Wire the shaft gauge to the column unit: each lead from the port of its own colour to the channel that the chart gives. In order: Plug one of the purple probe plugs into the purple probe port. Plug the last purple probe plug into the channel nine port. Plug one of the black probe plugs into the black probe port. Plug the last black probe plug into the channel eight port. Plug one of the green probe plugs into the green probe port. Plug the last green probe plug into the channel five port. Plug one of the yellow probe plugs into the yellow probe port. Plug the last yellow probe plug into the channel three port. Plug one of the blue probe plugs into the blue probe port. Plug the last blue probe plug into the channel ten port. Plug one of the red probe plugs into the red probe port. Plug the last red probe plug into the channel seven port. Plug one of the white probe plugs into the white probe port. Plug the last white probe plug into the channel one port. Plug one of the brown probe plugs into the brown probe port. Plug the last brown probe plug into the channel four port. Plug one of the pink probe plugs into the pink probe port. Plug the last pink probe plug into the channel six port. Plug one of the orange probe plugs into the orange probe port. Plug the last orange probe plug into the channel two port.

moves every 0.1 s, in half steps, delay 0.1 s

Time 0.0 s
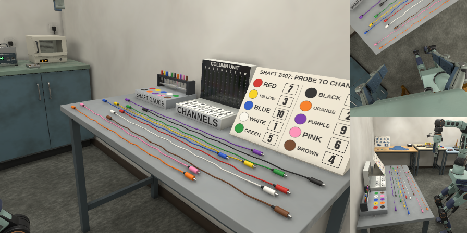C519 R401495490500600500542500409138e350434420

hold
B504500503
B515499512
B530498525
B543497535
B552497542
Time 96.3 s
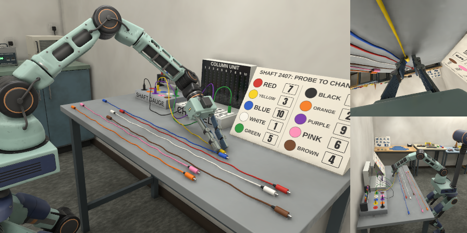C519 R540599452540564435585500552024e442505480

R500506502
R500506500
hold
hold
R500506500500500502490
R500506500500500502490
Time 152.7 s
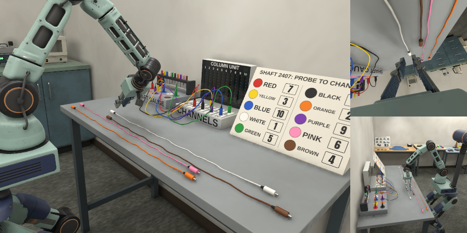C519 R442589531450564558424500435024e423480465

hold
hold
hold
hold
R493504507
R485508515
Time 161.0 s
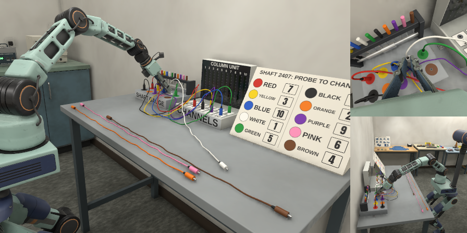C519 R493584595556577532549501413013e406505504

hold
R498498500
R490480495
R479460486
R467432463498500500500
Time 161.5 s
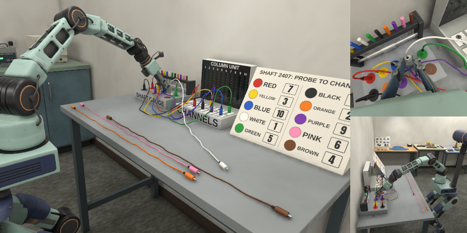C519 R491581594556577532549500413023e404502502

R463416437496498502500
R471420409488492505500
R487440389477488508500
R500460378469480512500
R508474374461474515500e521462437
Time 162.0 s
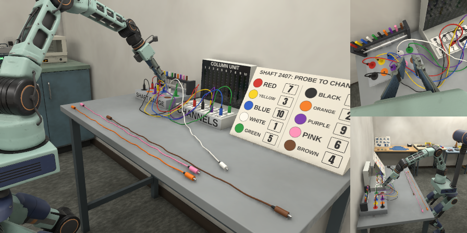C519 R484563575552581528554494416024e400485486

R516482373455470516500
R520488379455470516500
R528494380454470518500
R532498378454468518500
R537504383455468516500
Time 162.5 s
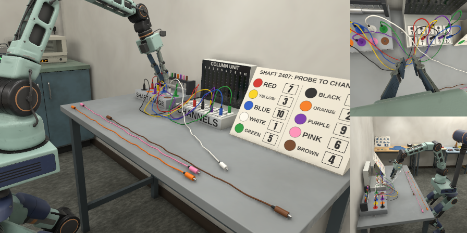C519 R490558538534594503579473444024e409478472

R544506381453468516500
R547512385453470516500
R551516388455470514500
R551516390455470514500
R551516386455468514500
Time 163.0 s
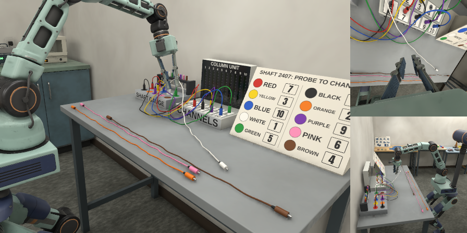C519 R500561510525594475593470480024e417481473

R551516388455468514500
R549516388455470514500
R549518390455470514500
R549520386455468514500
R549528388461472513500
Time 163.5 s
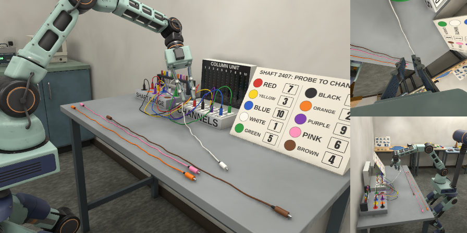C519 R515565479525579445597483519024e425486474

R549540388467478509500e524518504
R549558392475484506500e528522504
R542570403486490505500
R534578424494494502500
R522578448
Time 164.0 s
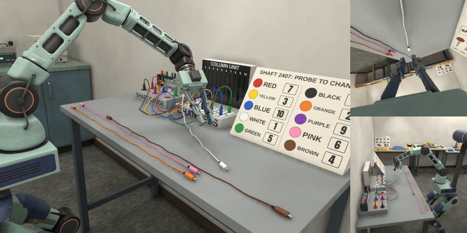C519 R528578449530565430592501539024e434492474

R513558469
R507532487
R502512496
hold
hold
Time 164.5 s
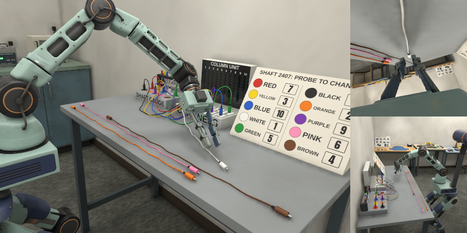C519 R531591441531564430592500540024e439497475

hold
R500500500
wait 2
R505504490500502500500
R510508479
R517516461500506500500
R522522452500508500500
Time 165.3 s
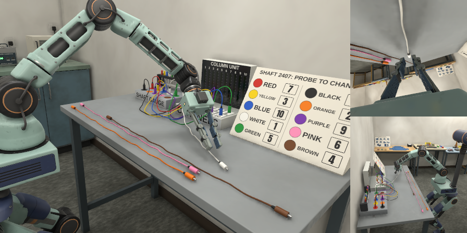C519 R532592439530564430592500539024e440498474

R522530454500506500500
R517534463
R510528477
R505518488
hold
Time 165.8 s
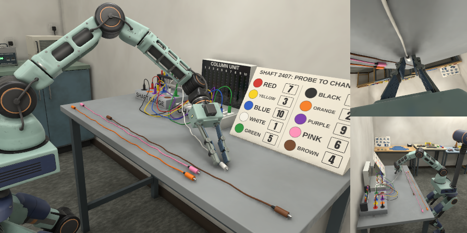C519 R537600428527564428594500535023e448504472

hold
hold
R500506500500500500490
R500506498500500500490
R500506498500500500490
R500504500500500500483
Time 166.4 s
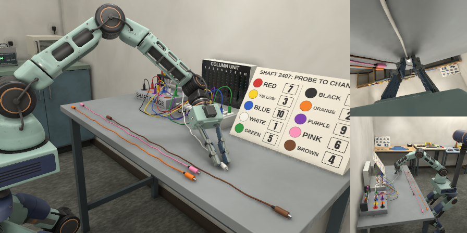C519 R537600428527564428594500535017e448504472

hold
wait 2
R500504502
hold
hold
R498484506
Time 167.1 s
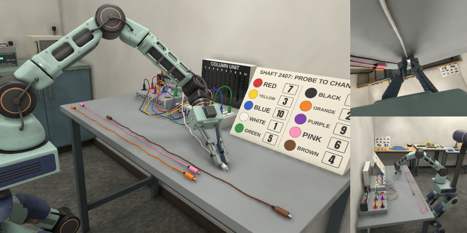C519 R537600428527564428594500535012e448504472

R497460512502500502500
R492422521
R490398529502502500500
R485388541508506499500
R482392553516510497500
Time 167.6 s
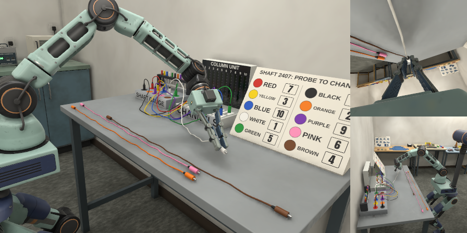C519 R536585432527565429594500535012e442496470

R474406572527514494500
R469422590535520493500
R464448599541524491500
R461470607545526492500
R461488607545526492500
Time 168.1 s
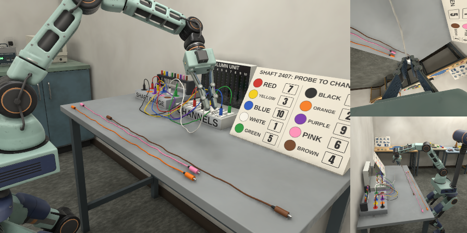C519 R528562453522581445597486519012e432485464

R461498607547526490500
R459502607547526490500
R459500609547526490500
R461502609547524492500
R461502609547524492500
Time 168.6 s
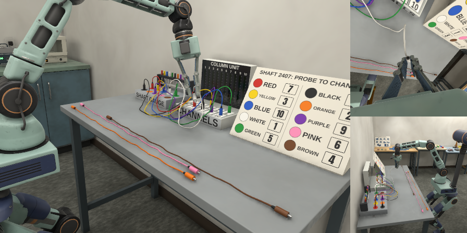C519 R517559482521595479596476486012e424479461

R465500610547526490500
R471500612547526490500
R485502613547526490500
R497502614547524490500
R513504615547524490500
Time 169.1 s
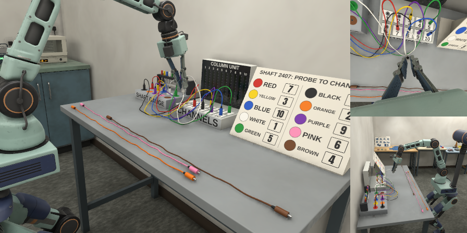C519 R508560516530594518585482451013e415475458

R529504615547524490500
R545508614541522489500
R555512613533518491500
R558532605523512494500e545550564
R555554593514506495500
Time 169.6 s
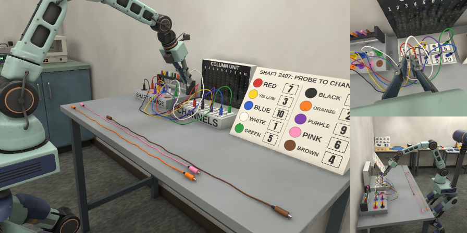C519 R516561544542581542573497432013e420479465

R537574563
R518576528
R507558507
R504536498
R500514498
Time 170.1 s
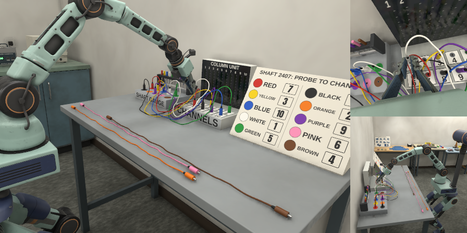C519 R524577558544577546571500430013e429491477

hold
hold
hold
hold
R502504500
R502508500
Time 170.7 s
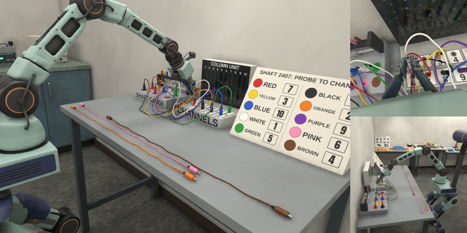C519 R525579558544577546571500430013e430491477

R502512500
R500512498
R500514500
R500516500
R500524498
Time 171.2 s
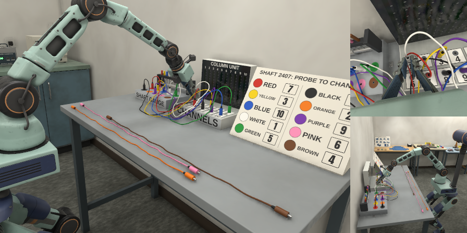C519 R525582558545577546571500430013e431492477

R498532498498500502500
R498536498496500504500
R498540498
R498534496
hold
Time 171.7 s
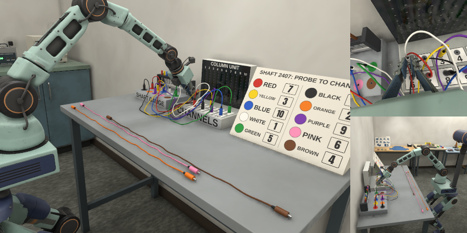C519 R525584558546576547571500430012e432493477

hold
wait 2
R498522498
R500510498496500504500
R500504500
R500500500
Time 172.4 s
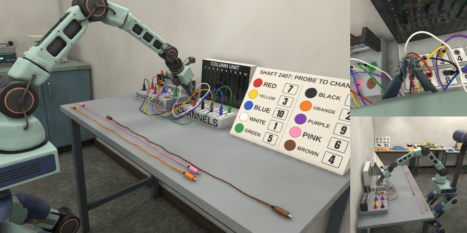C519 R525584558545576546571500430012e432493477

R500498500
R500498500500500500511
hold
hold
hold
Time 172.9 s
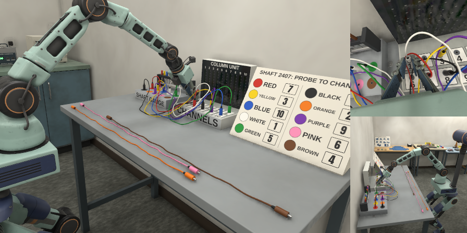C519 R525584558545577546571500430024e432493477

R498498498
R493482491
R483460483500500502500
R464434467499504508500
R447420456501512514500
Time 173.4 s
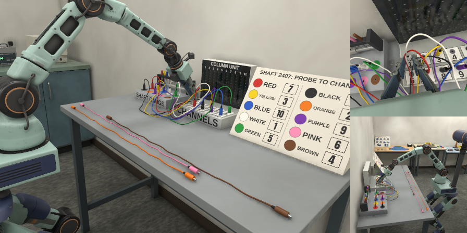C519 R522578555544578545571501430024e429490475

R438424451502522526500
R434440451501528540500
R435458455500532546500
R439470461500532546500
R441480463500532546500
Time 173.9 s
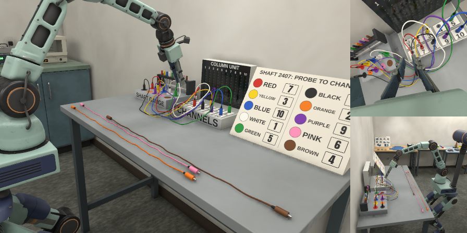C519 R505561542528588538550521416024e417479467

R439486459498534546500
R437490457500534546500
R437496459500532546500
R439500457500532546500
R439504457500532546500
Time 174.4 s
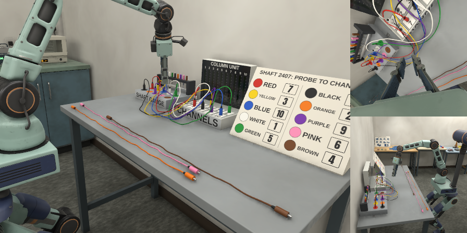C519 R488558531500594534510534406024e416477462

R439508455500532546500
R439510455500534546500
R439514455502534546500
R441518457502532546500
R441522457500532546500
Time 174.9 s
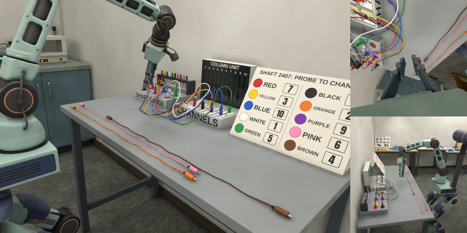C519 R472561519472587540466530411024e415474457

R441524459500532544500
R439532461500532544500e504498494
R439542465500530544500
R432564477501528540500
R431582488501524534500
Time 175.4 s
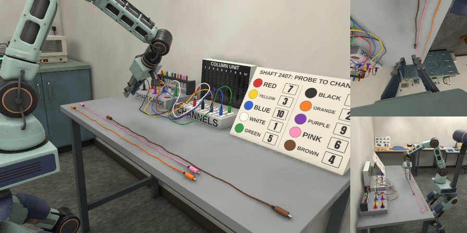C519 R455571509453571553432509427024e416474453

R441586505500514520500
R461580517497504508500
R477556516
R489530511
R496510504500500498500
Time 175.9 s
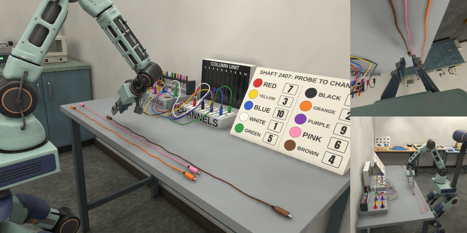C519 R443590511448564557425499433024e424478459

hold
hold
hold
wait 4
R500498502
hold
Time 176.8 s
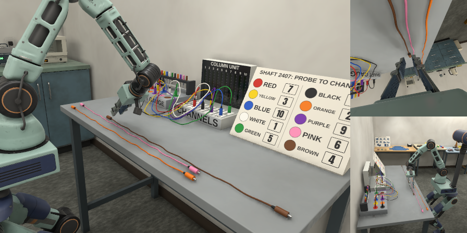C519 R443591511449564557425500433024e424478459

R500500500
hold
R500500500
R493502507
R485506517
R473512532
R465518541
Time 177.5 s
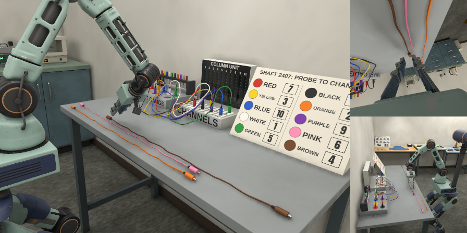C519 R440591514449564557425500433024e423478460

R467526539500502500500
R473530532
R482526521
R491516509
R502508504
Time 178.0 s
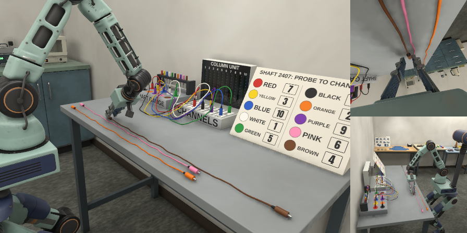C519 R433598522449564557425500434024e423480465

R507504507
R506504504
R502506502
R500506500
R500506500
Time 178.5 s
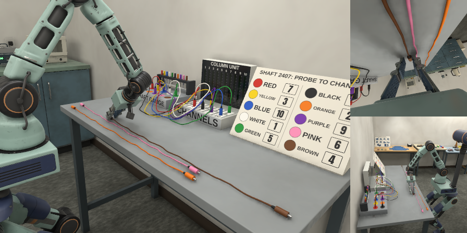C519 R434599523449564557425500434024e425482466

hold
hold
R500504500498500500490
R500504500498500500490
R500504500500500500490
R498504498500500500483
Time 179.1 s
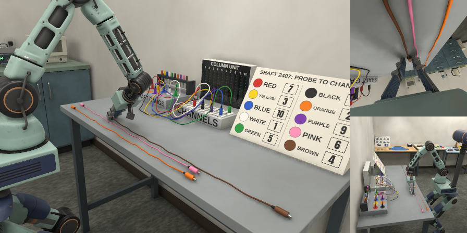C519 R434599523449564558425500434017e425482466

hold
hold
hold
hold
R502482502
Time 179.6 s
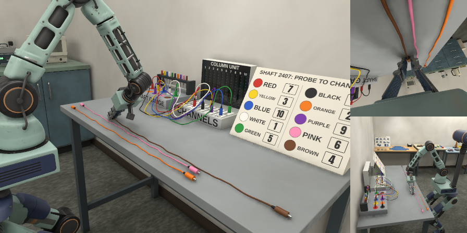C519 R434600523450564558425500434013e425482466

R507454507498498500500
R517418515498494494500
R524396522497490486500
R528396526494482471500
R532410531493474459500
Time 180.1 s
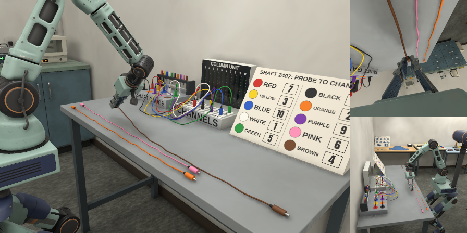C519 R438584526451568555428503431013e416476460

R533430535494470455500
R537444539494470455500
R541454541492470453500
R545464544492472453500
R548474548494472453500
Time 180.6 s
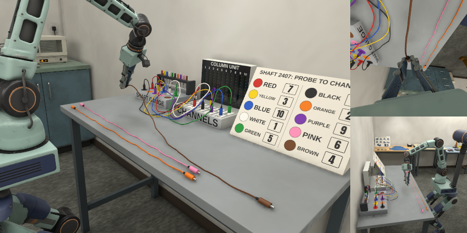C519 R447565536471588538455523414013e406471457

R548484548494470455500
R552490548492470453500
R552496548492470453500
R552498548494470453500
R552500548494470453500
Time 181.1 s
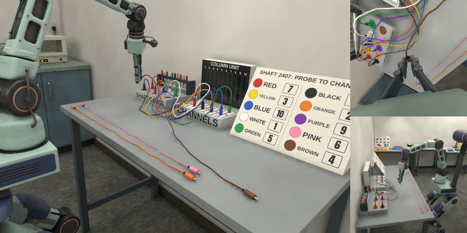C519 R461560549503596527493527404013e405474465

R552502548494470451500
R552504548492470451500
R552508546492470453500
R554514546494472453500
R562530553494472455500
